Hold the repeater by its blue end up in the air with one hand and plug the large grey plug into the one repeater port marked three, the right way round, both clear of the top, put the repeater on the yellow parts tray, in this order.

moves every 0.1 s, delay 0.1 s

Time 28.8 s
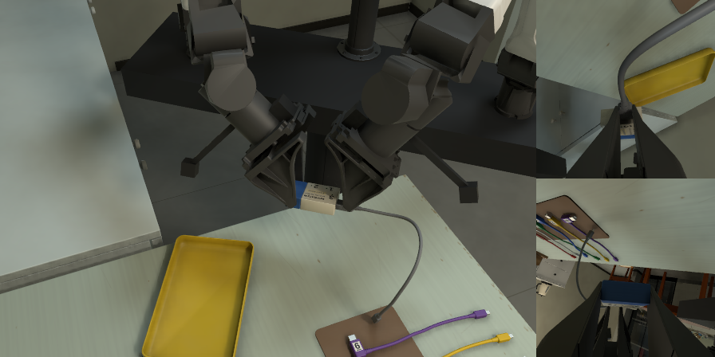C545 R512640381573560467523524594045 L526639375442581501471480406013

R517484498494494494500 L479491507500505509500
R506492499497498498500 L492498503500502503500
R495499499500502502500 L506504500500499497500
R488504499502504504500 L515508498500497494500
R488504500502505504500 L515508498500496494500
R493502500502503503500 L510507501500498495500
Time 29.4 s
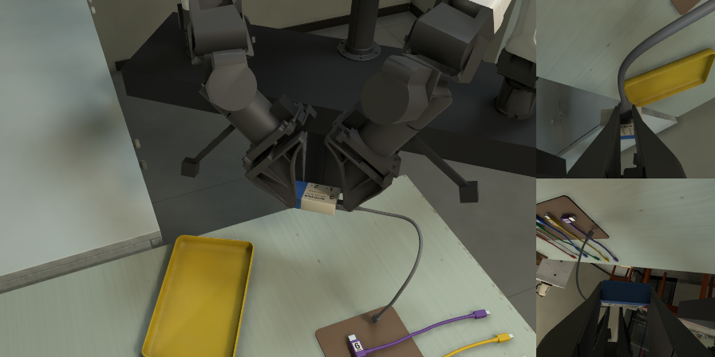C545 R510640380571561466525524594045 L527640374443582499473480406013

R499499500500501501500 L503504502500500498500
R503496499499499499500 L499501502500501500500
R502496498 L499501502
L499501501500500500500
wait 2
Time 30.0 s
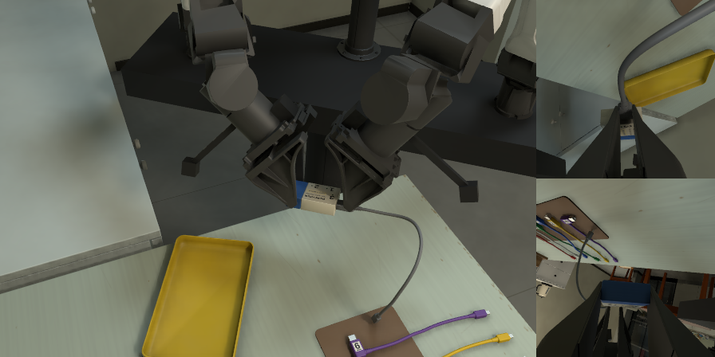C545 R511640381572561466524524594045 L527640374443582500472481406013

L499501501500501500535
hold
hold
hold
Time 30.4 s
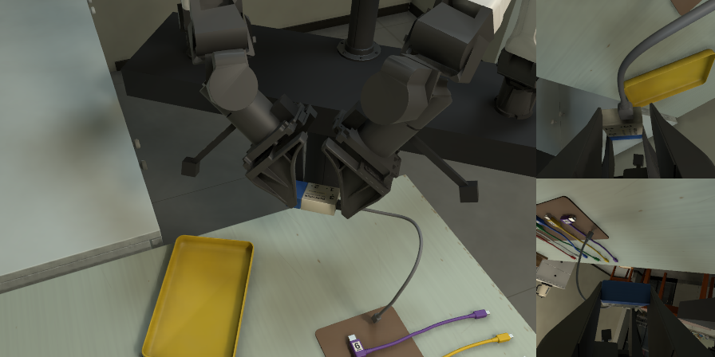C545 R511640381572561466524524594045 L527640374443582500472480406047

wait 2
R500489495498501499500 L507487502499500501500
R498483493497503499500 L517474502499500502500
R497478492498505498500 L528463501499501502500
R494473491498507498500 L537462498
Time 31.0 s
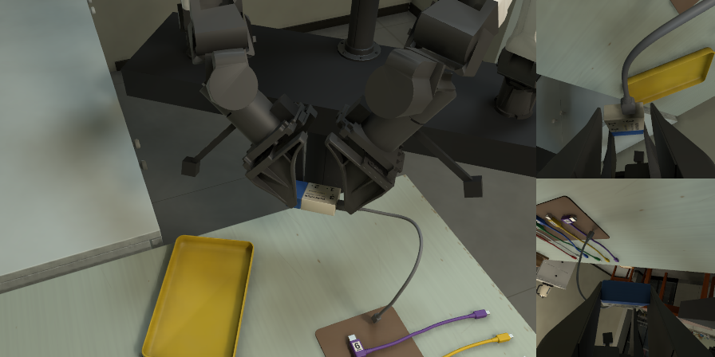C545 R511640380572561466525524594045 L528638374443582500472480406048

R489466488498511497500 L541463497
R485461486498514497500 L539463495
R481458484499517497500 L534465494
R478458483500519496500 L530469495
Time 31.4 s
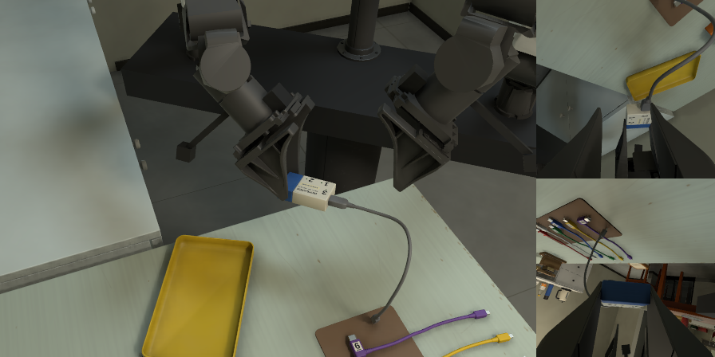C545 R507633378568560458538520590045 L545625373443582500472481406048

R477464483501519496500 L523476497
R478473483502519497500 L517481497
R478483483503519498500 L509486498
R478490483504520498500 L504489498
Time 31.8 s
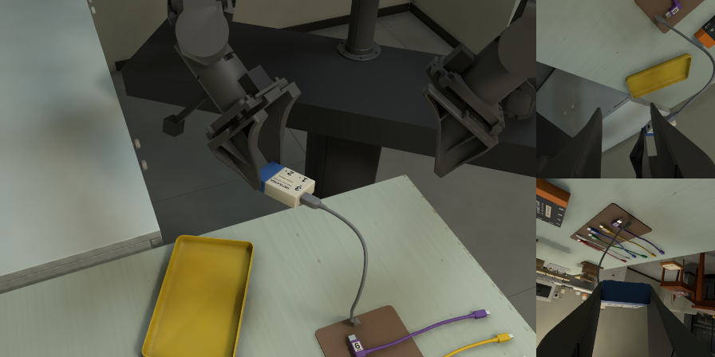C545 R499624373558561446559514579045 L554618372443582500472481406048

R477492483504520497500
R477493483503520497500
R478494485503519497500
R479495486502519496500
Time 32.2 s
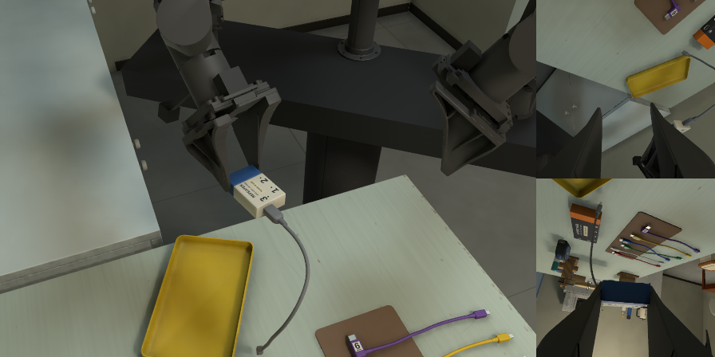C545 R491621368545563436578507562045 L555617371443582500472481406048

R478493484501520496500
R477495482499520496500
R478509484499518496500
R480526489499515497500
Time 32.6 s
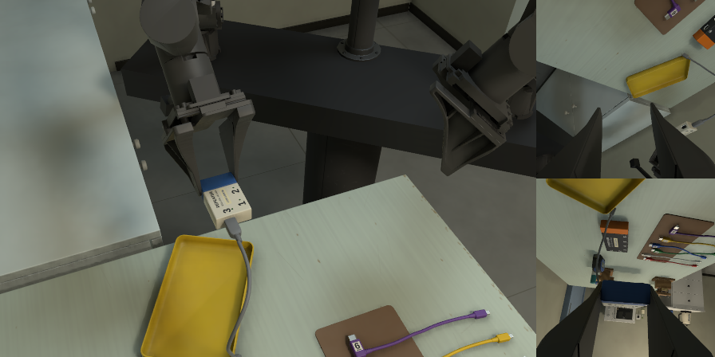C545 R483621365530564430592501540045 L555617371443582500472481406048

R485542496499510498500
R490551502
R494555506
R497553508499500500500
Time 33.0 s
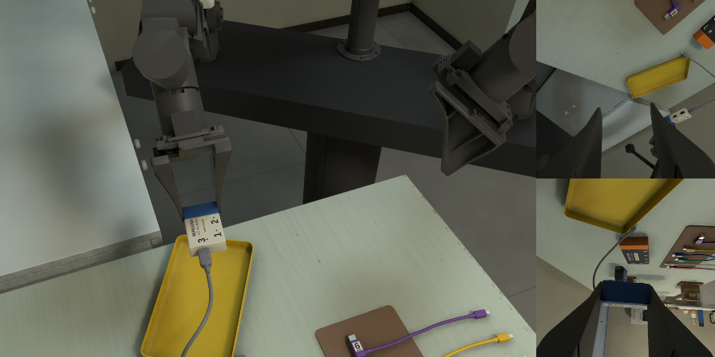C545 R478632363523563426596498528045 L555617371443582500472481406048

R498547509
R497539509
R497531508
R497523507
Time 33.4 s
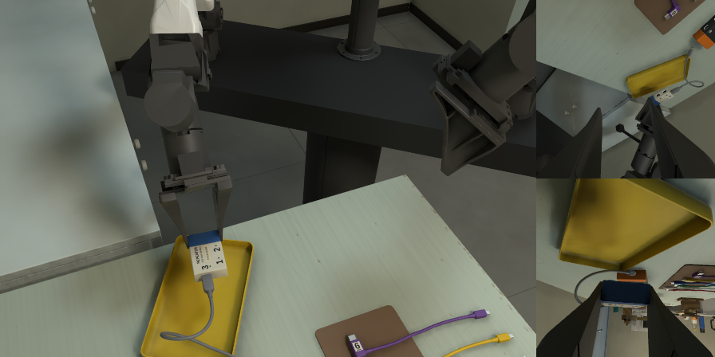C545 R477653368523564426596498528045 L555617371443582500472481406048

R499514504
R499506501
hold
hold
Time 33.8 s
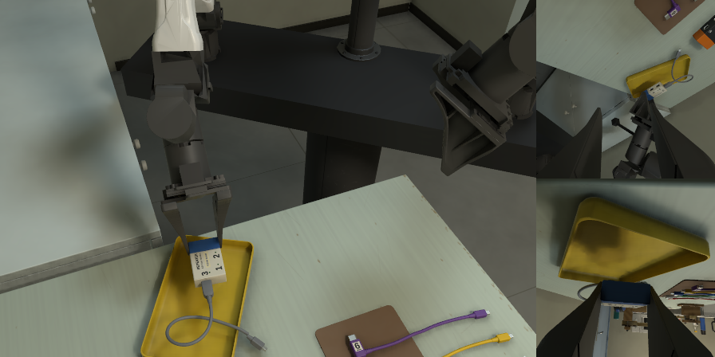C545 R476659370522563426596498527045 L555617371443582500472481406048

hold
hold
hold
hold
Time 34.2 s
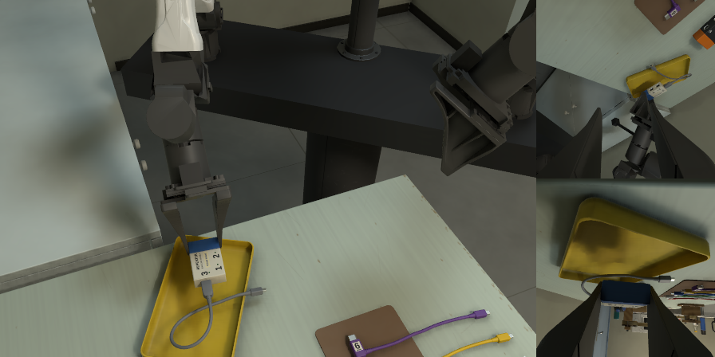C545 R476659370522564426596498527045 L555617371443582500472481406048

hold
hold
hold
R501504501499504500500
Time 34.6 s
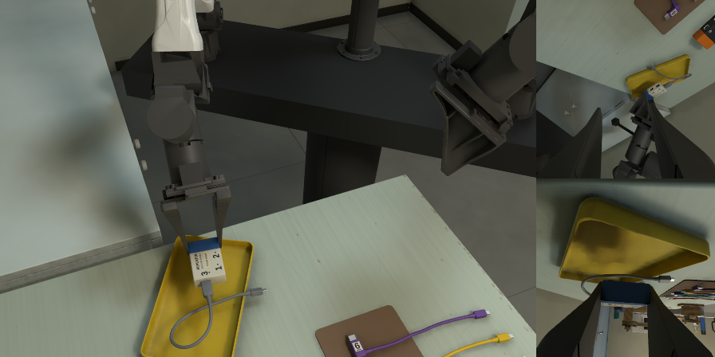C545 R476659370522564426596498527045 L555617371443582500472481406048

R501507503499509500500
R500510504500514500500
R502512504499515500500
R502516503499513500500
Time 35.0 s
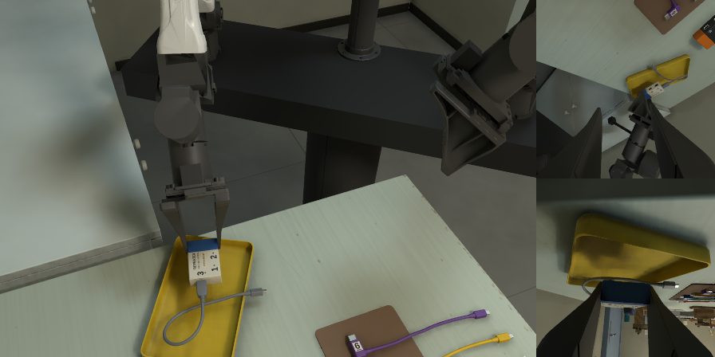C545 R476661372514564425599498517045 L555617371443582500472481406048

R501519502499510500500
R500517500499506500500
R501513498
R501509498498502500500
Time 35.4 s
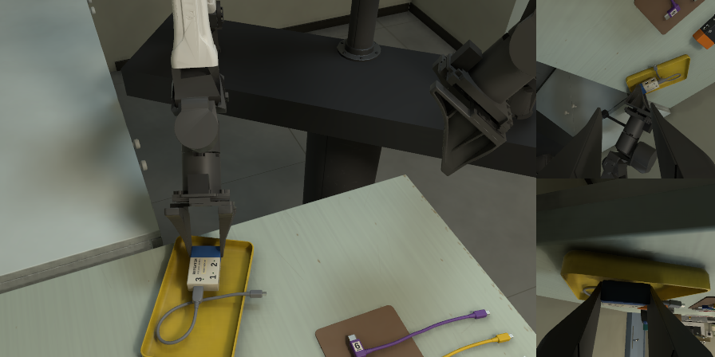C545 R477667373504565424600498504045 L555617371443582500472481406048

R500507498
R500505498
hold
R500505501
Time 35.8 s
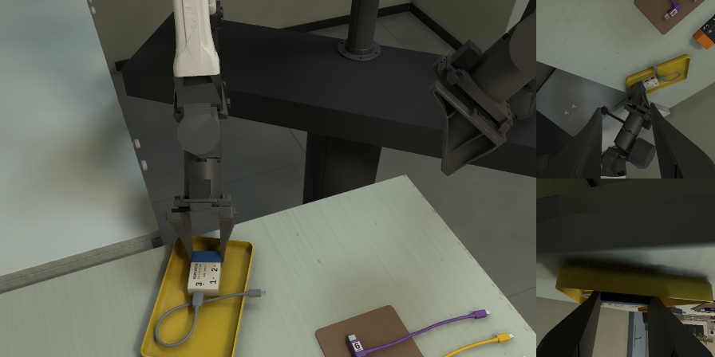C545 R477669372503564423600498503045 L555617371443582500472481406048

hold
R500505501501501500521
hold
hold
